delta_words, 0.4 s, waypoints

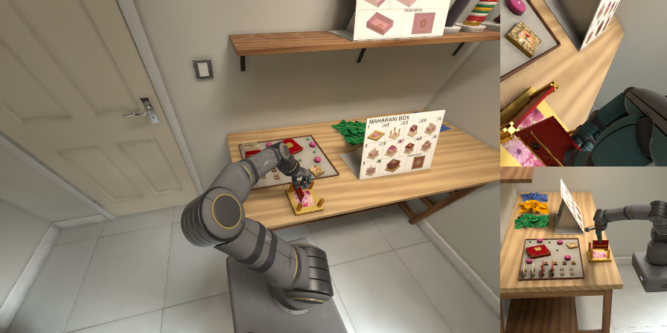R 200 554 390, 6 99 -14, 98 -4 18, 0, tips 12 31 104, 17 43 105, 4 44 105. Base. Camera 681, 0 75 67, 100 0 0

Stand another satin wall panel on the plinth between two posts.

R right 1 down 10 away 1t501508497i500494498m500498499 B500500500
